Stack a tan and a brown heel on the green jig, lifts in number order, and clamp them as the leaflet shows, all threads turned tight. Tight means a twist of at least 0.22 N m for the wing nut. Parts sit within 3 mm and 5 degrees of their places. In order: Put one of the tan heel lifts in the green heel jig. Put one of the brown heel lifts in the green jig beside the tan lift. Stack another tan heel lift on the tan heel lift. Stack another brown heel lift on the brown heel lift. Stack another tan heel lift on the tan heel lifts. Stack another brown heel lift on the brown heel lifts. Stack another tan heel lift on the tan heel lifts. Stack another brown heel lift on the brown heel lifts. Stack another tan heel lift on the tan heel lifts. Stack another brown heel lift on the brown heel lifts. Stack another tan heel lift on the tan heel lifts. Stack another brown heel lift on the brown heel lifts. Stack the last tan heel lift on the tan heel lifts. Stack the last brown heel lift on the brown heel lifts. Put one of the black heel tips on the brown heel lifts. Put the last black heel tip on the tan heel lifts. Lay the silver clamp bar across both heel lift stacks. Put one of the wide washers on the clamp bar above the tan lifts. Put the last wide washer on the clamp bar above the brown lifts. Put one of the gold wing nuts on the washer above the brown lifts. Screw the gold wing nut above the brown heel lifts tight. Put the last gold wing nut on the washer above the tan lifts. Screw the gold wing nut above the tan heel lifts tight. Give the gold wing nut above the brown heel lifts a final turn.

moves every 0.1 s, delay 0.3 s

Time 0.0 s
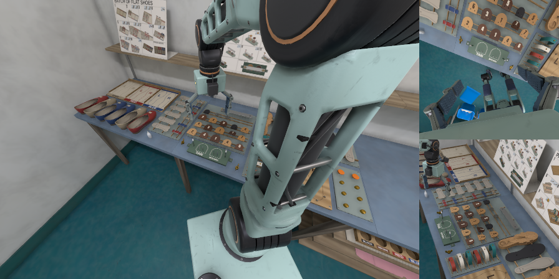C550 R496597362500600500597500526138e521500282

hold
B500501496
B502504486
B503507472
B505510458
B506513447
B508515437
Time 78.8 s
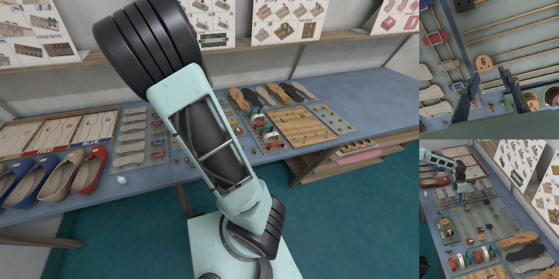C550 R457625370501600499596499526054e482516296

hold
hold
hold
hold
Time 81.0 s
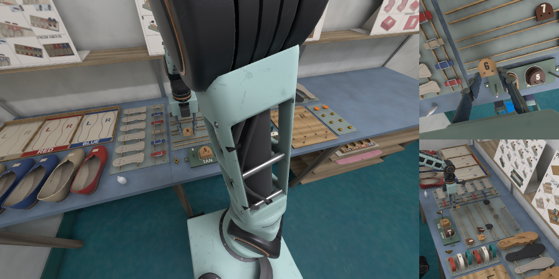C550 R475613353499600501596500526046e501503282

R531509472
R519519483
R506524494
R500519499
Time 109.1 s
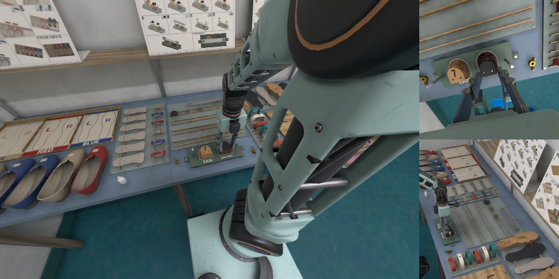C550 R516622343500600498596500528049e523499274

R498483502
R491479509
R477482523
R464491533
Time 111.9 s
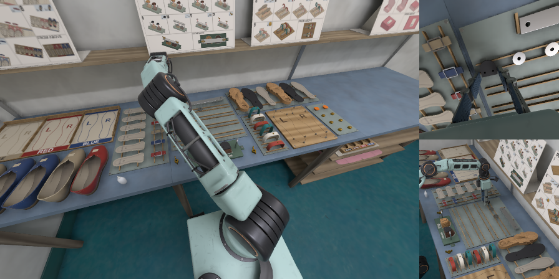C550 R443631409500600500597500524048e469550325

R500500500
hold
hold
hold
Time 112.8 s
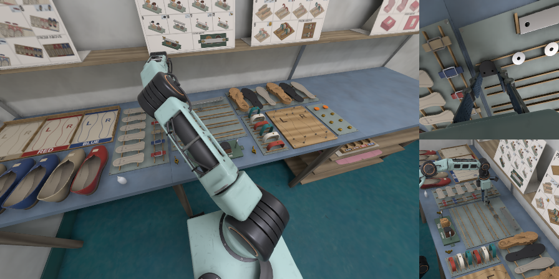C550 R444631409500600500597500524041e469550325

R529491457
R530495456
R530497456
R531497456499499499500e514470465
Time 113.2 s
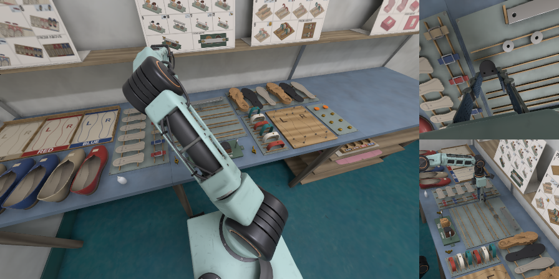C550 R449622401499600500597501524041e469536314

R530496456e517473466
R529497456e522473467
R529497456e527474469
R530496456e533475469
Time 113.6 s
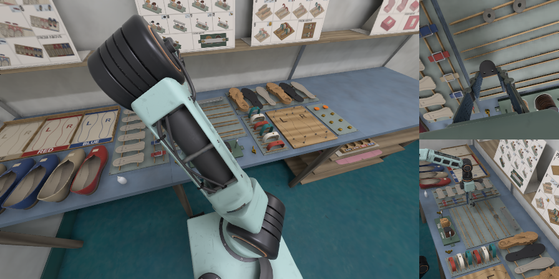C550 R464620380499600501597501525041e475520297

R530496457e539477471
R529496457499499499500e547479473
R528497459
R526498463
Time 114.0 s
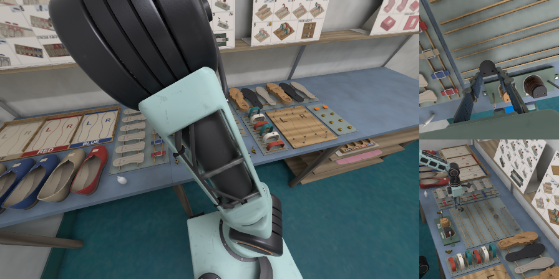C550 R477618360499600501597500526041e488508282

R521501470
R516503478
R509504488
R504504495
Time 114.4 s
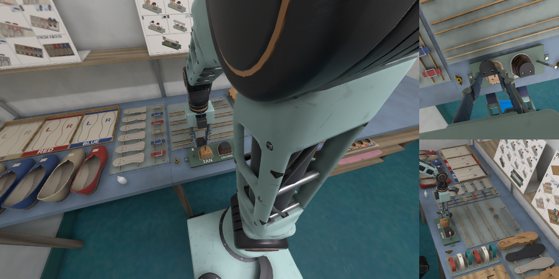C550 R489617343500600501596500527041e516500273

hold
R500500500
hold
hold
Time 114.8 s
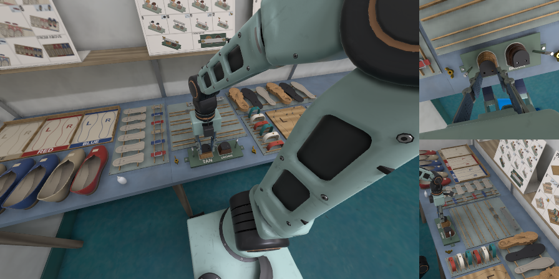C550 R493619336500600500596500527041e532499274

hold
R500502500502500501500
R499504500504500501500
R499505500
R499505500
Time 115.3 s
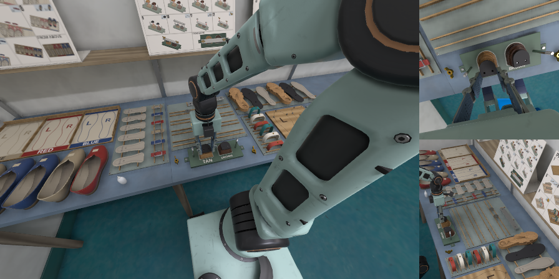C550 R494619336500600500596500527041e531499274

R500505501
R500504500
hold
hold
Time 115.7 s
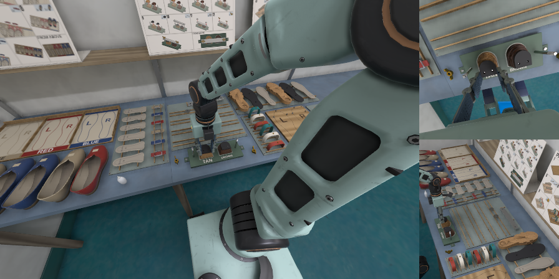C550 R493621336499600504596500527041e533500274

R500501500500500500510
R500501500500500500508
hold
hold
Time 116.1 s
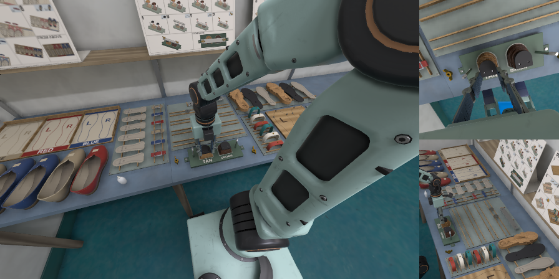C550 R493622336499600504596500527041e531499274

R500496501
R500487503
R500483509
R500488521500499500500
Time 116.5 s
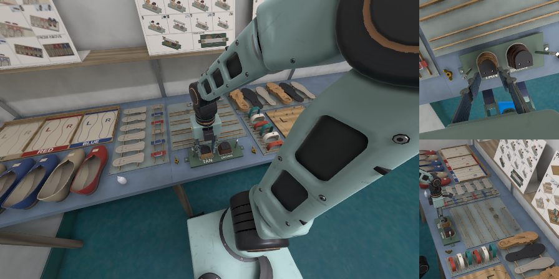C550 R493622336499600504596500527049e531499274

R499494530
R498496536501495499500e418504501
R498499545503485498500e421512513
R499504551503476496500
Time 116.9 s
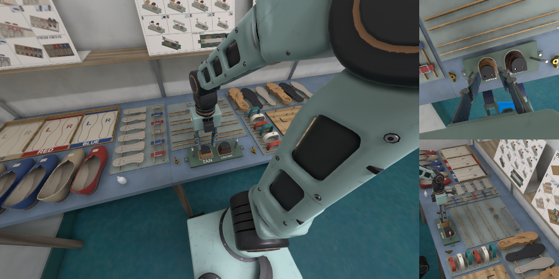C550 R493617343499600503596500528049e530499274

R499505553503473496500
R499504551504473496500
R499503550504473496500
R498503552504472496500
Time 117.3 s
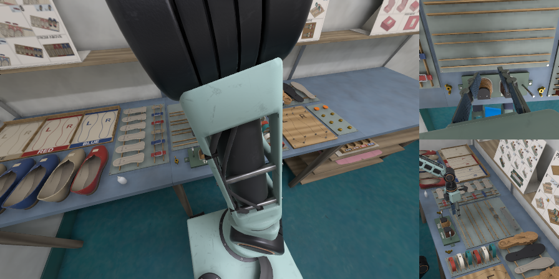C550 R492617363502600506586495551049e498504279

R498503551504473496500e491517532
R498502551505473497500e494517531
R498502551505473497500
R498502551504473496500
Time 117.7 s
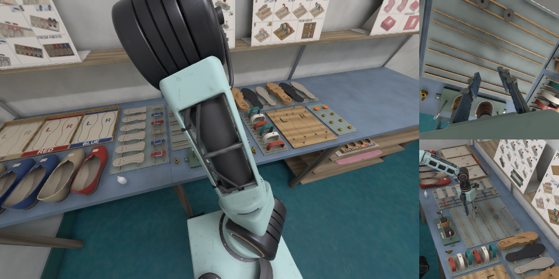C550 R492619385504599511558488580049e489512296

R498501551504473496500
R498501551505473496500
R498501552505473496500
R498503552504475497500e509528533
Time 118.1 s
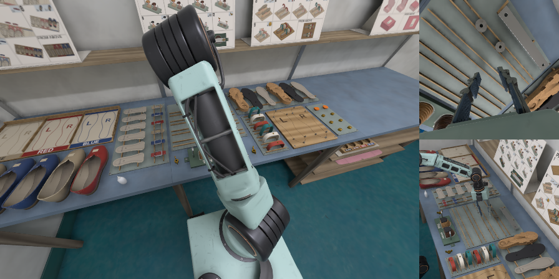C550 R491621405504599517526483595049e487521311

R498508551504480498500
R498513545503487498500
R498516531503494499500
R498516518
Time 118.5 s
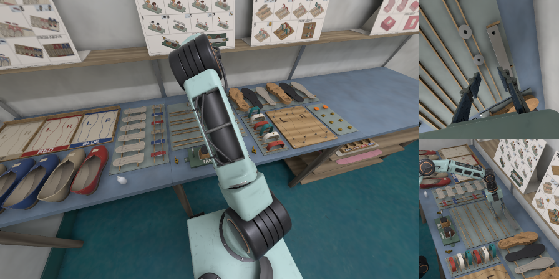C550 R490623430501597522483478596049e491532327

R498511509
R499506504
R499502501
hold
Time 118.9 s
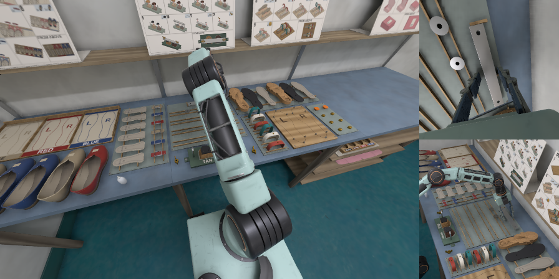C550 R489630442500597524475477594049e494546338

hold
R499500500500500500472
hold
hold
hold
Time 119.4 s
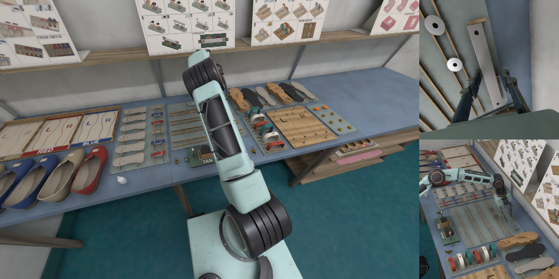C550 R489631443500597525475476594049e494546339

hold
hold
R501496499
R501486495
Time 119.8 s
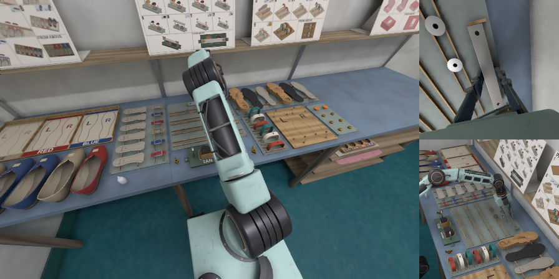C550 R489631442500597525475476594033e494546339

R501477486
R503474470
R506478456
R507485450499500501500e499458460
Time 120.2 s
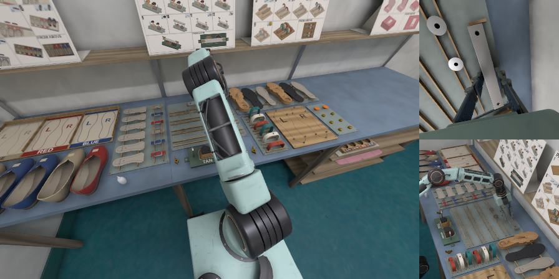C550 R489629441500597525475476594033e494545338

R508491447e502462460
R508493448498500501500e507466461
R507493448499499501500e510469461
R507493447499499501500
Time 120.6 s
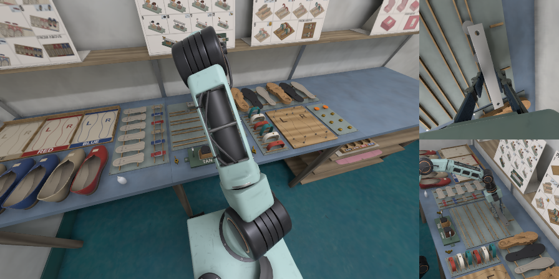C550 R491620425499597526475475593033e493526323

R507493447
R508493448498500501500
R508493447
R508493448498500501500
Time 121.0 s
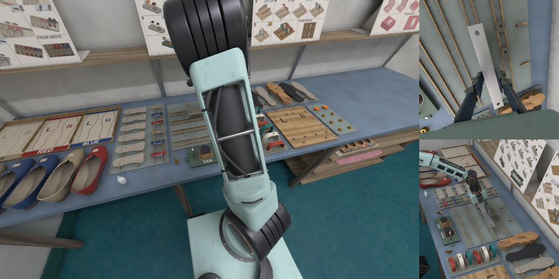C550 R495618401497597526474474593033e498512304

R507493448
R508493448499500501500
R507493448499500501500
R507493448498500501500
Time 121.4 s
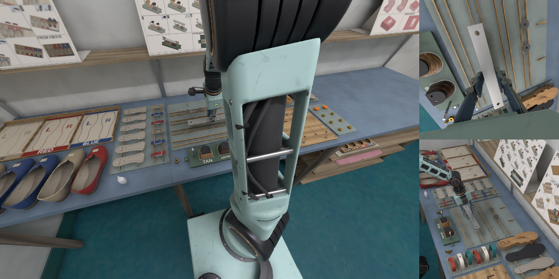C550 R498615381496597525474475593033e510502286

R507493452
R506496461499500500500
R504499473
R502503485e513503492
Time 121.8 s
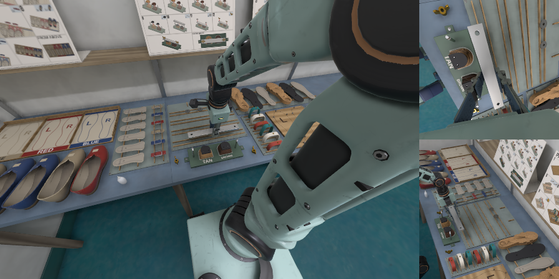C550 R502612355494597524474475593033e531499267

R501503495e504501500
R500502500e500500501
R500500500
hold
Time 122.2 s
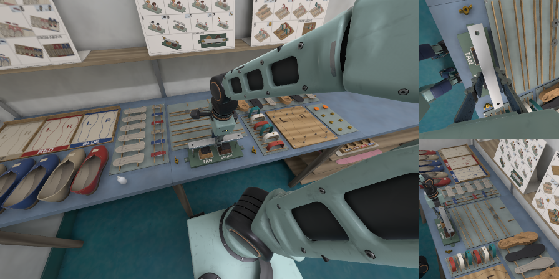C550 R504612342494597524474475593033e542501257

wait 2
R499499500
hold
R499500500
R500502500
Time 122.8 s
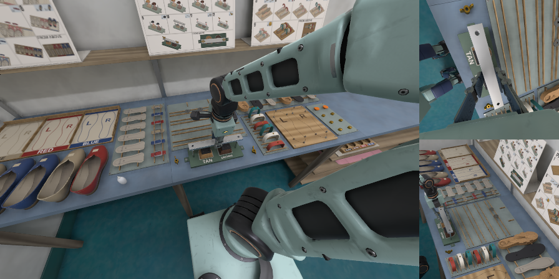C550 R504613342494597523474476594033e542501258

R500504500
R500505500
R500505500
R500505500
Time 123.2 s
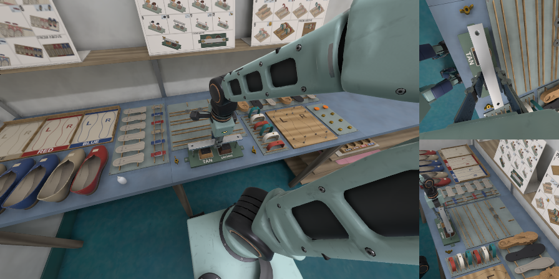C550 R503613342494597523474476594033e542501258

R500505500
R500505500
R500505500
R500504499
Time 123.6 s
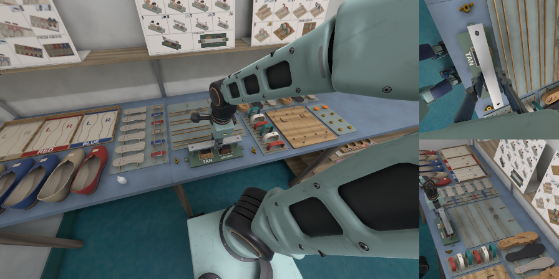C550 R503615342494597523474476594033e541500259

R500504500
R500505500
R500505500
R500504500
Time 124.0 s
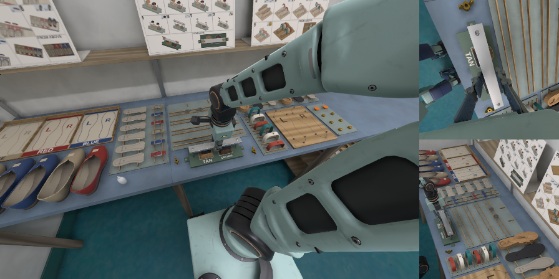C550 R503618342494597523474476594033e539500260

hold
hold
hold
R500500500500500500510
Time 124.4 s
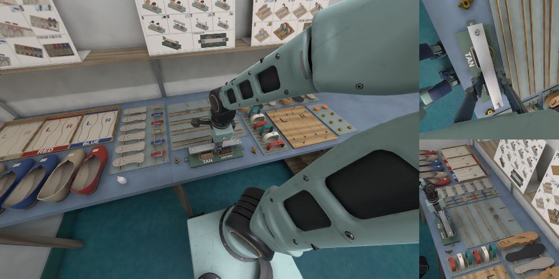C550 R503620342494597523474476594033e537500262

R500500500500500500508
hold
hold
R500496499
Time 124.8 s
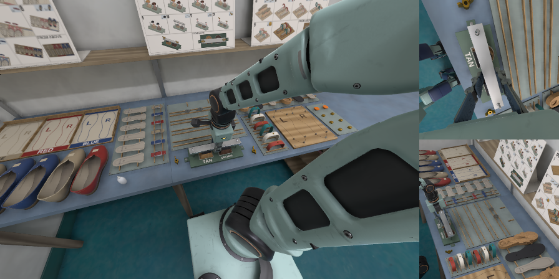C550 R503620342494597523474476594033e537500262

R501486496
R499478500
R491476515
R482482531498500499500
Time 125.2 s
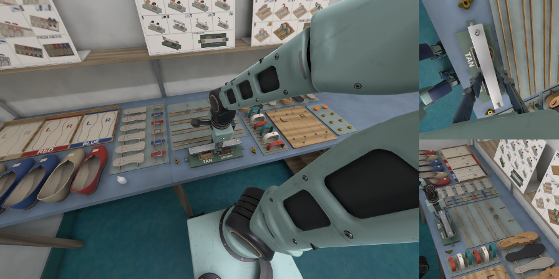C550 R503620342494597523474476594041e538500261

R479496540496500499500
R477505545496500499500
R477508545496500499500
R476508546496499499500
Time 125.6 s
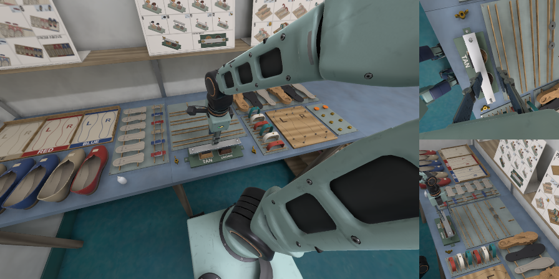C550 R499610348494597523474477594041e536500263

R477508547496500499500
R478508546497500499500
R477508546497500500500
R477508546497500500500
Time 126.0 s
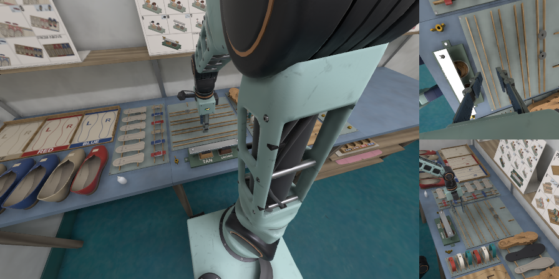C550 R489613368496599515474485595041e510502282

R478508545497500499500
R477508544496500499500e477536543
R477508546496500500500e480542545
R478510545497500500500
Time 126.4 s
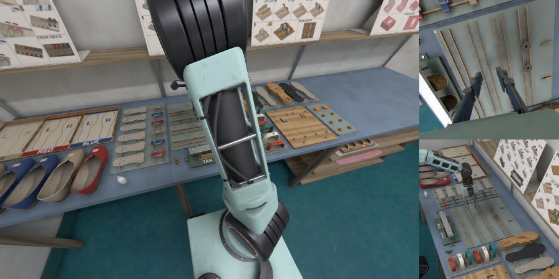C550 R479617388498600508474492596041e494513302

R478514543498500500500
R482520536499500500500
R489524523500500500500
R495522511
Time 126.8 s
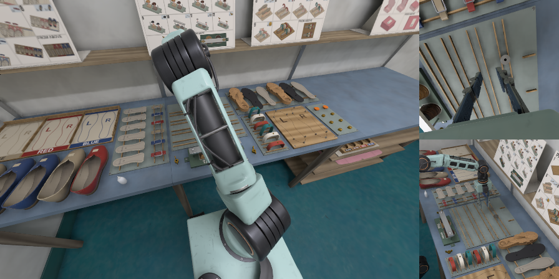C550 R468620408500600501473499596041e485532323

R498515504
R500508502
hold
hold
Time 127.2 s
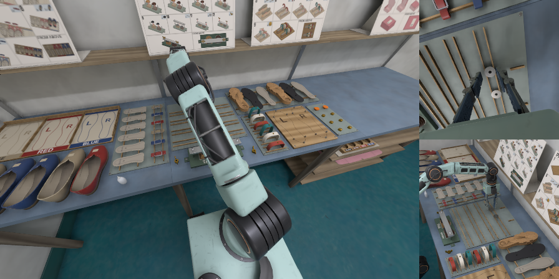C550 R462630418500600499473501596041e484548335

hold
R500500500500500500484
hold
hold
